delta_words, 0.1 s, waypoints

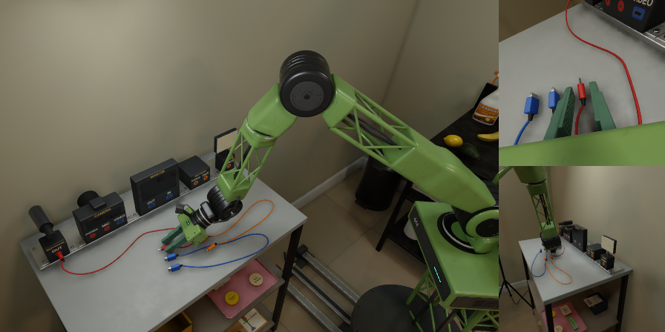R -195 992 741, -75 56 -34, -42 0 91, 26. Base. Camera 1000, 5 65 76, 100 -7 0

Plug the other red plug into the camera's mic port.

R down 2 near 1 tipaway 0 open 1 B500500500
